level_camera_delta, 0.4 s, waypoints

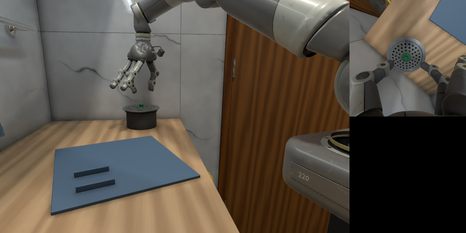R -130 92 912, -4 100 3, -62 0 -78, 69, tips 0 -48 176, 30 123 159, 0 44 178, -30 123 159. Base. Camera 262, 0 23 97, 100 0 0

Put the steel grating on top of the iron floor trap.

R514466480500500500502t500500500i500503496m500501500r500503497 B500500500
